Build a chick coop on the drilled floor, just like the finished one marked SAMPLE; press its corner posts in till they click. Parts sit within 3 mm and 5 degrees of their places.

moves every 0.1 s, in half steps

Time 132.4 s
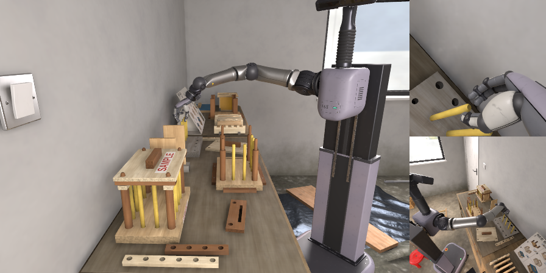C516 R469573579501600500400501504021t512523605i520556605m505556606r492534555e561516607

R501528498
hold
hold
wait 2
Rt500507499i500495500m500494499
hold
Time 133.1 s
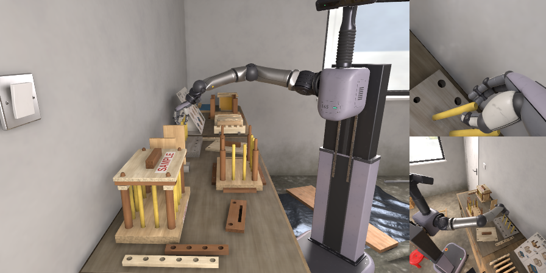C516 R469576579500600500400500504019t512524605i520555605m505555606r492534555e560517606

Rt500506500i500495500m500494500
Rt500504500i500495500m500495500
Rt500503500i500495500m500495500
Rt500501500i500495500m500497500
Ri500497500m500499500
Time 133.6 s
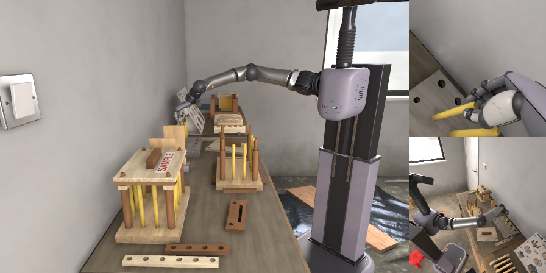C516 R469576578500600500400500504007t513529605i520548606m505548606r492534555e560517606

Rt500504499i499499499m500499499r500500499
R503486500m500498499
R503464500r500500498
R510440495
R520422486
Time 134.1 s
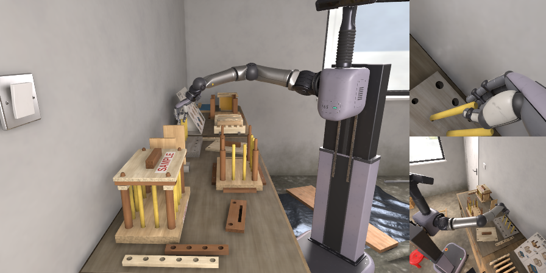C516 R469573579501600500400501505006t512529605i520548605m505548606r492534554e561515607

R543430468
R572452446
R595476428
R608490419
R612496414e518516531
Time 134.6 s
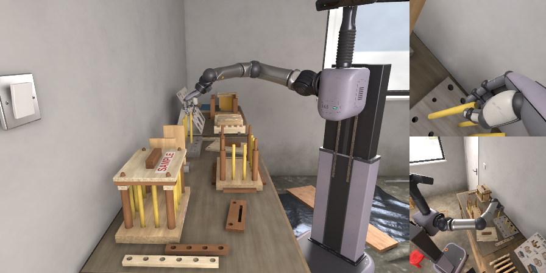C516 R484562567500600500400500504006t513529605i520548605m505548606r492534553e566513614

R613498413500500500500e510508516
R613498413e505500507
R613498413e500486494
R613500413e493480484
R613500413
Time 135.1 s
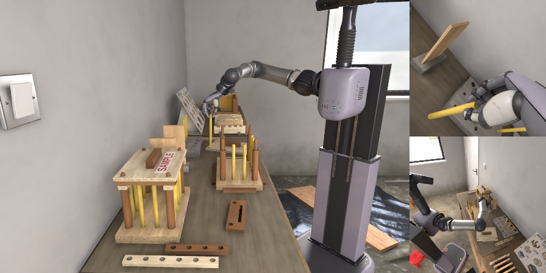C516 R508561549499600500400499505006t513529605i520548605m505548606r492534553e567513615

R613500413
R613500413500500500500
R615500414
R613498413
R610506417
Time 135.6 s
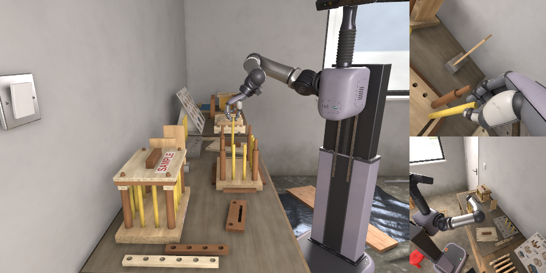C516 R532561530499600500400499505006t513529605i520548605m505548606r492534553e564502604

R599516424
R576532441
R549546463
R524544484
R510528495
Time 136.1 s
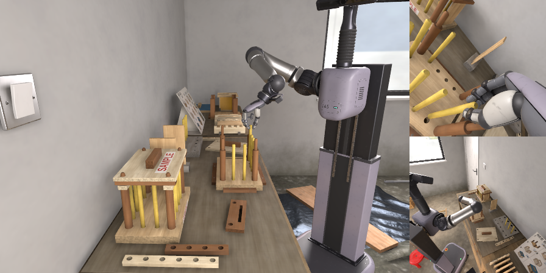C516 R547568519499600500400499505006t513529605i520548605m505548606r492534553e561497588

R504510498
hold
hold
hold
R500500497504500498500e498504493
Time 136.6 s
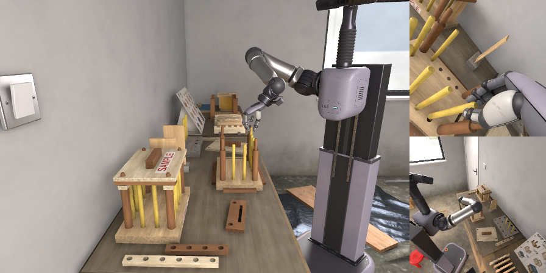C516 R547570519499600500400499505006t513529605i520548605m505548606r492534553e561497587

R501502496508500496500e496504486
R501502496508500496500
hold
hold
hold
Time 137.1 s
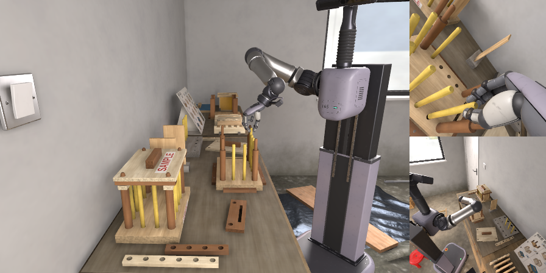C516 R547570519501600504400501505006t513529605i520548605m505548606r492534553e560498586

hold
R503500500502500501500
R503504500
R503510500
R501516498
R501520498
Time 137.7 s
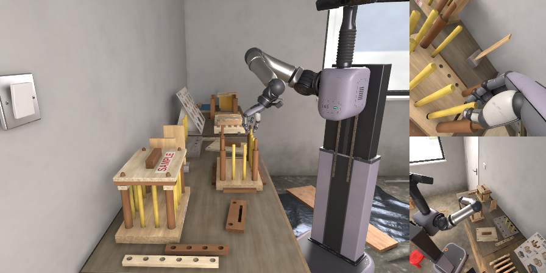C516 R547571519501600504400501505006t513529605i520548605m505548606r492534553e560498585

R501520498
R503518500
hold
hold
hold
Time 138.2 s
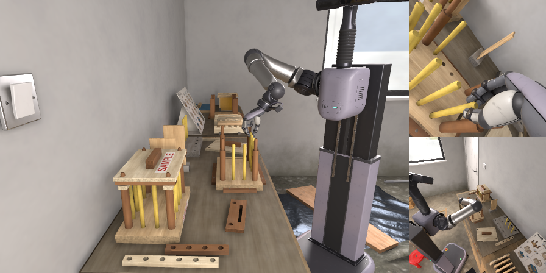C516 R547575519501600504400501505006t513529605i520548605m505548606r492534553e559499584

hold
Rt500502499i500499500m500499499
Rt500501500i500500501m500499500
Rt500498500i500502500m500502500
Rt500497500i500503499m500503500
Rt500496500i500505499m500505500
Ri500504500m500505500
Rr500500501
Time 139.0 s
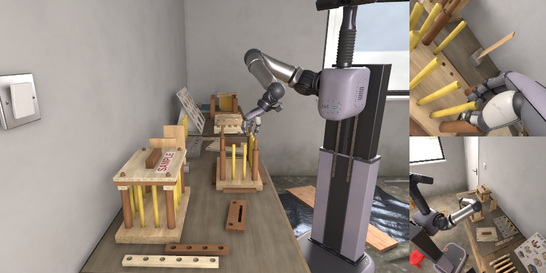C516 R547575519501600504400501505015t512525605i520553605m505553606r492534553e559499584

Rr500500502
hold
hold
R501488498t500498500i500502500m500501500
R501476498
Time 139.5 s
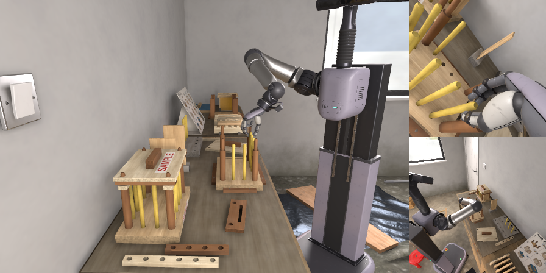C516 R547574519501600504400501505018t512524605i520554605m505555606r492534555e559499584

R501460498
R497452503
R480446520
R459450542
R436464563
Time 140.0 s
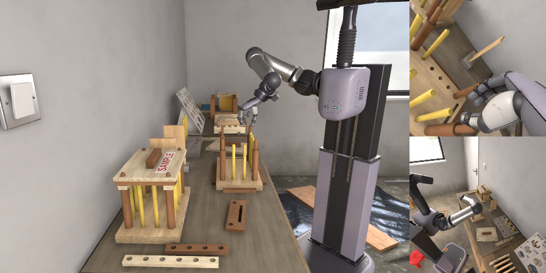C516 R542564523501600504400501505020t512523605i520555605m505555606r492534555e562497591

R419482580498500499500
R409492588
R407496591499500502500e520570593
R407498591e524568583
R407498591e524566570
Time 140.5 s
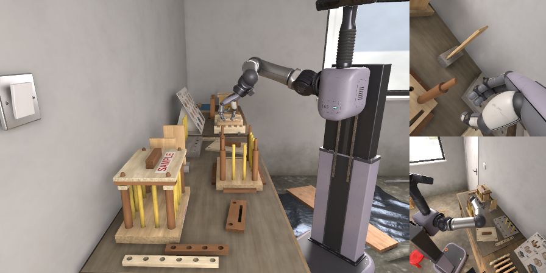C516 R522563542501600503400501505020t512523605i520555605m505555606r492534555e566508611

R405498593499500502500
R405498590
R404498592
R405498590499502502500
R407496591
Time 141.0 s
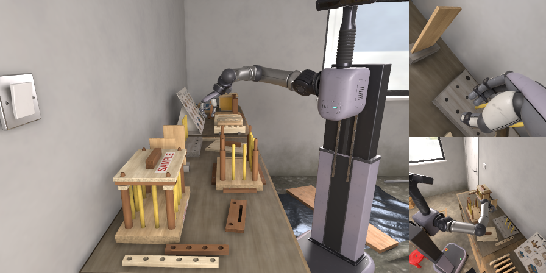C516 R501563562501600501400501505020t512523605i520555605m505555606r492534555e570519621

R407496591
R405496593499500502500
R405498593
R405498593
R409500588500500503500
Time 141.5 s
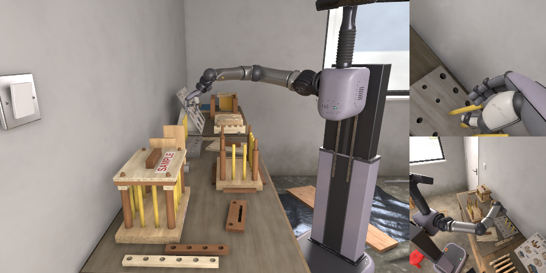C516 R480562583502600500400502505020t512523605i520555605m505555606r492534555e569518620

R421516575
R438534558
R463548534
R484554515
R497550503499500502500
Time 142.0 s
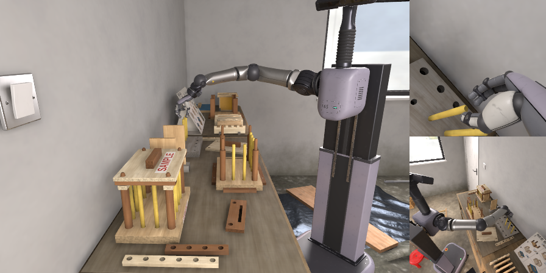C516 R470570592501600501400501505020t512523605i520555605m505555606r492534555e565517613

R501544498
R503528497
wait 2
R503498500
R503498500
hold
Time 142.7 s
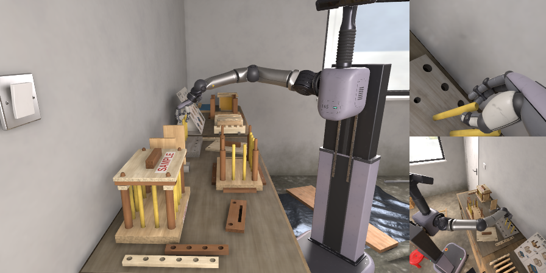C516 R470576592500600500400500505020t512523605i520555605m505555606r492534555e564519613

Rt500506500i500495500m500494500
hold
Rt500506500i500495500m500494500
Rt500506500i500495500m500494500
Rt500506500i500495500m500494500
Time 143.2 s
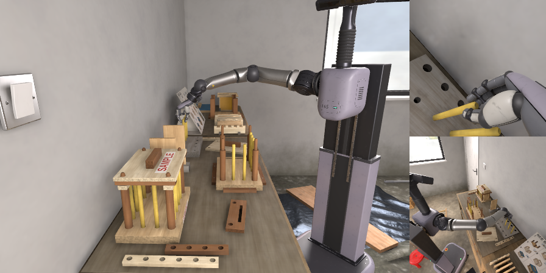C516 R470576592500600500400500505007t513529605i520549606m505549607r492534555e564519613

Rt500501500i500494500m500499499
Rt500500499i500494500
Rt500507498i500498499m500495498
R501488498t501508498r500500499
R503466500i499501499r500500498
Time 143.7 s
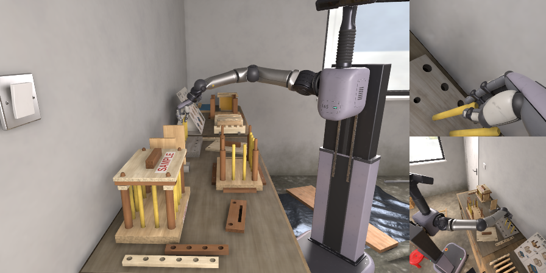C516 R470575592500600500400500505005t513529605i520546605m506548607r492534555e564518613

R505442494
R511426483i499499499
R521430460
R535450430
R549472405
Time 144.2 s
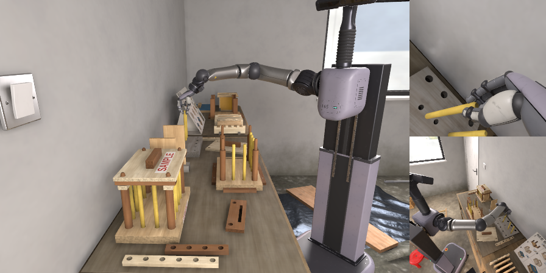C516 R473563585500600500400500505005t513530605i520547605m506548607r492534553e566515614

R556488390
R560494383
R562498380t499506499i500498500
R562498380500500500500
R561498381
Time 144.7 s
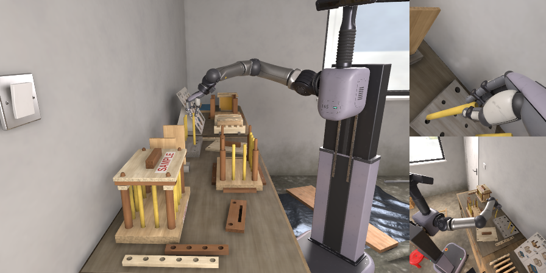C516 R486562560500600500400500505005t513530606i520547606m506548607r492534553e565510611

R561498381
R561498379e481470445
R561498379
R561498379
R561498381
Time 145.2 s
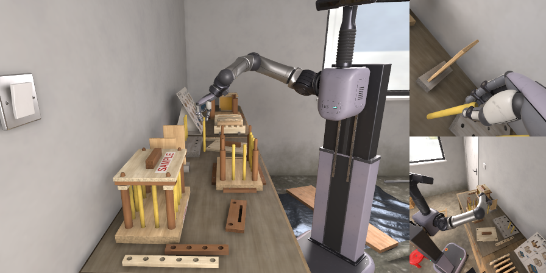C516 R499562534500600500400500505005t513530606i520547606m506548607r492534553e561503599

R561498381
R562498380
R562498380
R559506387
R553518401
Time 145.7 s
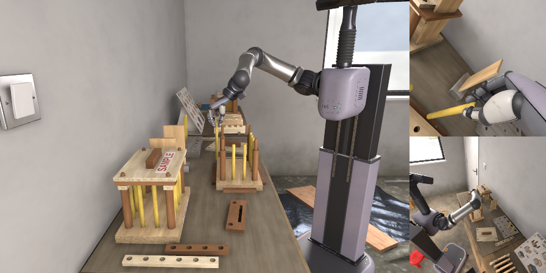C516 R512562509500600500400500505005t513530606i520547606m506548607r492534553e559497579

R541532424
R526544454
R512540479
hold
R504508498
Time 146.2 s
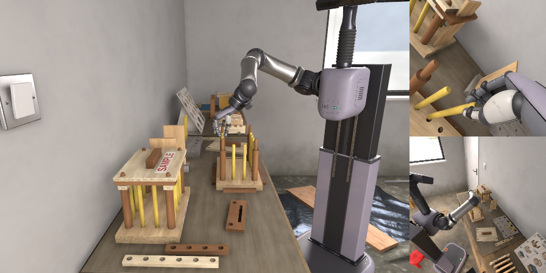C516 R516570501500600500400500505005t513530606i520547606m506548607r492534553e559499569

hold
hold
hold
R503500497504500501500
R503500497510500501500
R504502495510500501500
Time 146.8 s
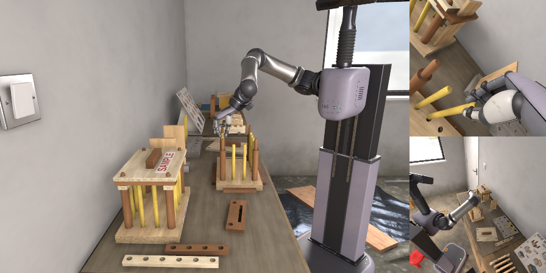C516 R516570500500600502400500505005t513530606i520547606m506548607r492534553e559499567

hold
hold
hold
hold
R502498501
R503502500
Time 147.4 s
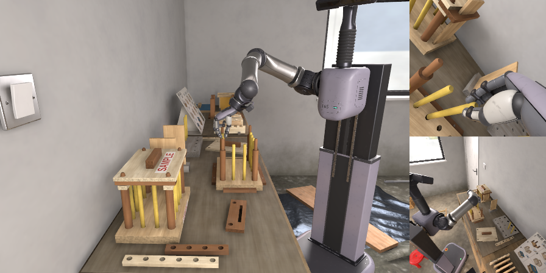C516 R516570500500600505400500505005t513530606i520547606m506548607r492534553e559499566

R503508500
R503516500
R503520500
R503520500
R503516500
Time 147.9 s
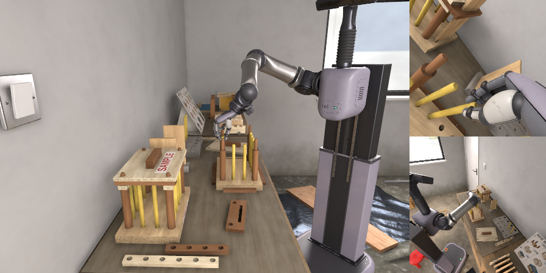C516 R516573500500600505400500505005t513530606i520547606m506548607r492534553e558500565

hold
hold
hold
hold
Rt499503499i500499500m500498499
Rt501500500i500499500m500499500
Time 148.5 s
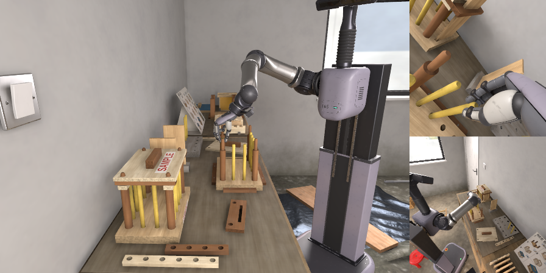C516 R516575501500600505400500505006t513529606i520547606m506548607r492534553e558501565

Rt500498500i500502500m500502500
Rt500497500i500503500m500503500
Rt500496500i500505500m500504500
Rt500494499i500507500m500507499r500500501
Rt500497499i500504500m500504499
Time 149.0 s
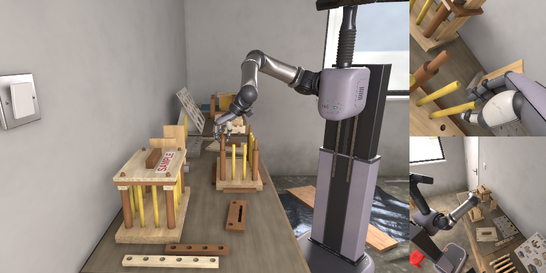C516 R516575501500600505400500505017t513524605i520553606m506554606r492534553e558501565

Rt499499499m499502499r500500502
Rt499501499
hold
Rt500501500m500499500
Rm500499499
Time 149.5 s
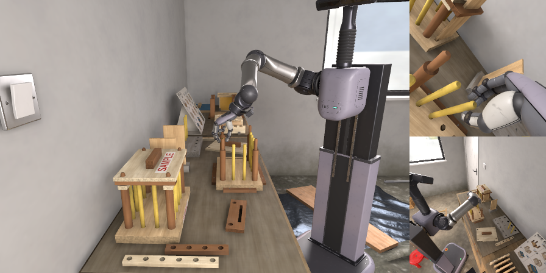C516 R516575501500600505400500505017t513524604i520554606m505554606r492534555e558501565

hold
hold
hold
hold
R501488498t500498500i500502500m500502501
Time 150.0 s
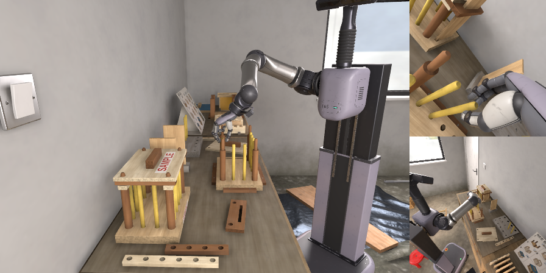C516 R516575501500600505400500505016t513525605i520554606m505554605r492534555e558501565

R503474500
R502456501m500502500
R499444510
R489444535502502501500
R476452566500504500500
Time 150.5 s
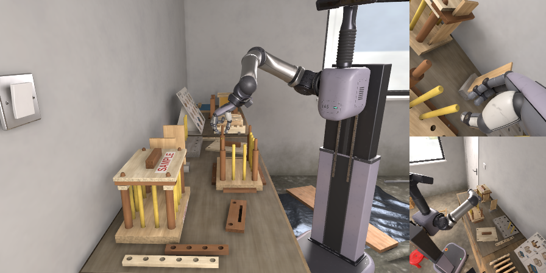C516 R514566504499600505400499506020t512523605i520555606m505556605r492534555e559498568

R461468598500506500500e499502588
R453482617500508500500
R450494628500508500500
R448496629499510502500
R450498628497510500500
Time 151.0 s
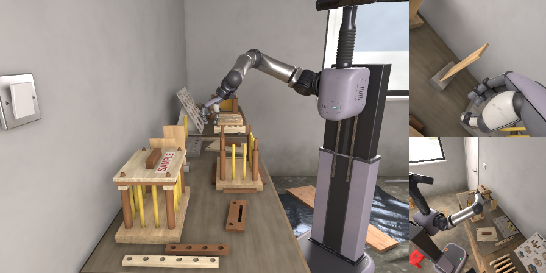C516 R503563529500600504401499512020t512523605i520555606m505556605r492534555e560499589

R450496628497510500500
R448498629500510500500
R448498629500510500500
R448498629500510500500
R447496628500510500500
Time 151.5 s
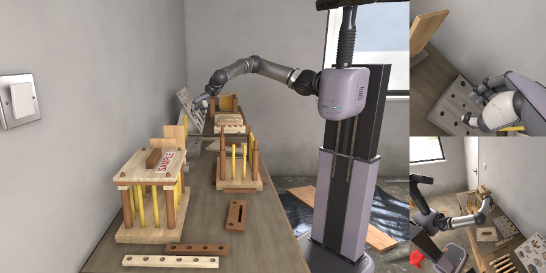C516 R492562557500600502402500519020t512523605i520555606m505556605r492534555e564506607

R447496628499510502500
R448496629499510502500
R448498629499510502500
R448498629500510500500
R447496628499510502500
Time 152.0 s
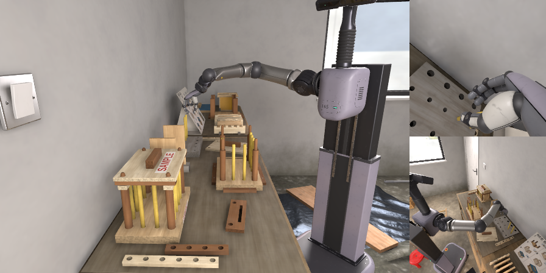C516 R479562585500600501403500526020t512523605i520555606m505556605r492534555e568514617

R449498625499510502500
R455514612
R464530592502506501500
R476548559
R488554529
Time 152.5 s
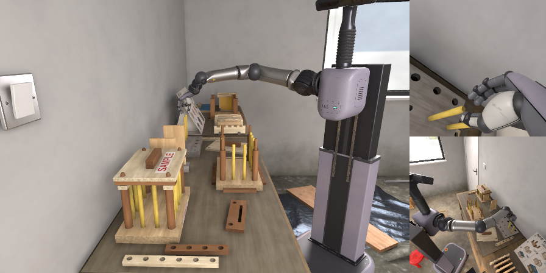C516 R471568606500600500405500530020t512523605i520555606m505556605r492534555e567517616

R498554509
R502546501
R503530500
hold
hold
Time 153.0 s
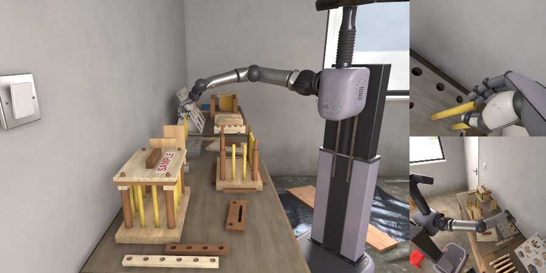C516 R471576607500600501405500530020t512523605i520555606m505556605r492534555e566519616

R503500497
hold
hold
Rt500506500i500493500m500495500
hold
Rt500506500i500493500m500495500
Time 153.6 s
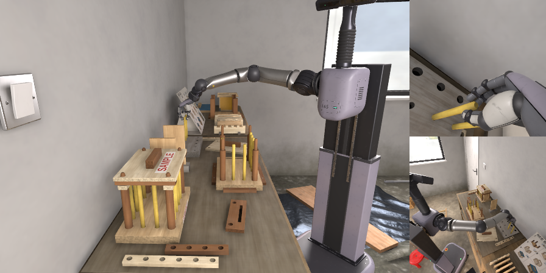C516 R471576606500600501405500530011t513527605i520550606m505552605r492534555e566519616

Rt500506500i499493499m500495500
Rt500505500i499493500m500495500
Rt500501500m500495500
Rt500504498i499498499m500499499
Rr500500499
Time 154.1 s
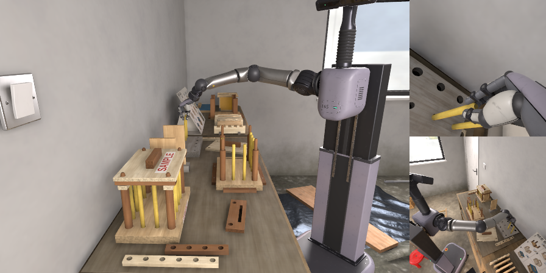C516 R471576606500600501405500530006t512528605i520545606m505548606r492534555e566519616

R503486500t501505498i500500499r500500498
R503464500
R506440492
R511424481
R522430456
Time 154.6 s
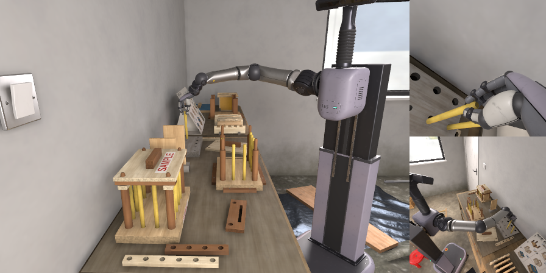C516 R471568606500600501405500531006t513530604i520547606m505550605r492534553e567517617

R536452426
R548474400
R557488383e503496503
R559494377
R561498376
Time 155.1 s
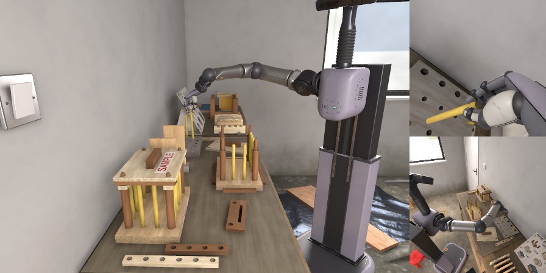C516 R482561583500600501405499531006t513530604i520547606m505550605r492534553e568515618

R561498376
R561500376
R561498376
R561498376
R559498375497500500500
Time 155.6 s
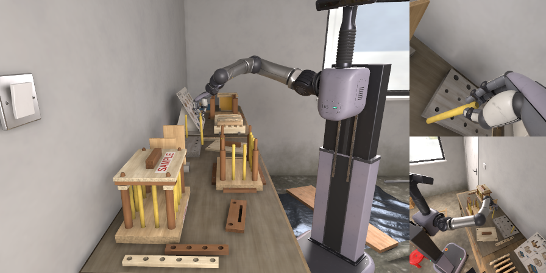C516 R495561556499600501405499531006t513530604i520547606m505550605r492534553e565507609

R559498375
R561498376
R561498376
R561498376
R562500374e486480405
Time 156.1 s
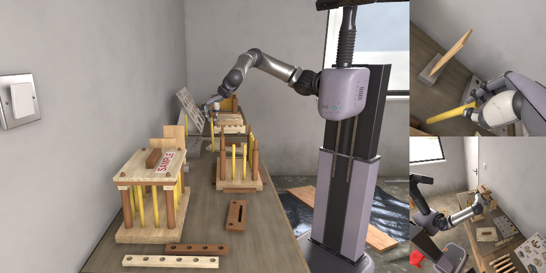C516 R507561529499600500405499531006t513530604i520547606m505550605r492534553e561498591

R558506382
R554518393
R540532419
R526544451
R512540476
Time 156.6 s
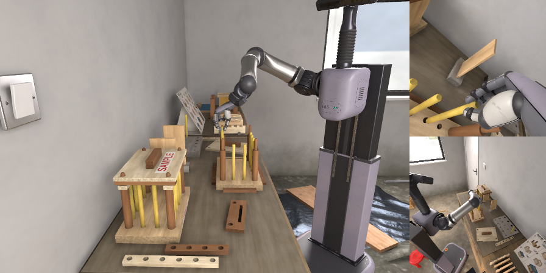C516 R516567511499600500405499531006t513530604i520547606m505550605r492534553e559498573

R506524492
hold
R503500500
hold
hold
R504500498503500505500
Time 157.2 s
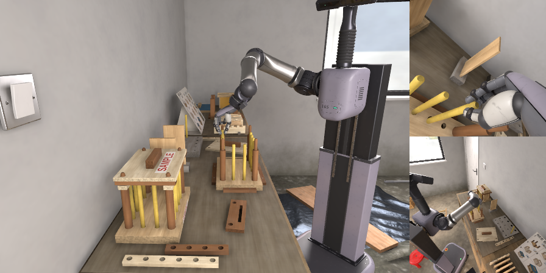C516 R517570510500600500405500531006t513530604i520547606m505550605r492534553e559499572

R505502497507500511500
R507502495
hold
hold
hold
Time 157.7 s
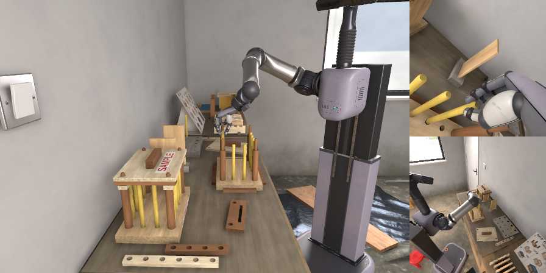C516 R517570510495600503405494531006t513530604i520547606m505550605r492534553e559498570

hold
R503498500502500501500
hold
R503504500503500500500i499497499m500498499r500501499
R503510500
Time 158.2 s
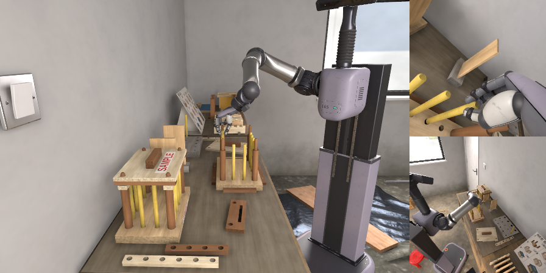C516 R517571510495600504405494530006t513530604i520546606m505550605r492534553e559498569

R503516500
R503520500
R503520500
R501518498
R501510498
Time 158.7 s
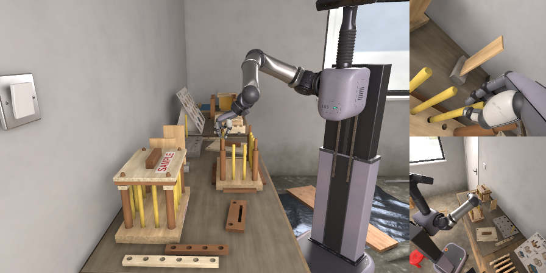C516 R517575510495600504405494530004t513530604i519544605m505550605r492535552e558500568

hold
hold
hold
R503494500
R503490500
R501488498
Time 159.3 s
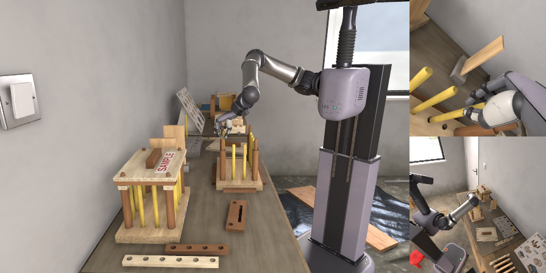C516 R517575510495600504405494530004t513530604i519544605m505550605r492535552e558500568

hold
hold
hold
hold
R501498496501500498500t499502500i500501500
R498500493501500496500
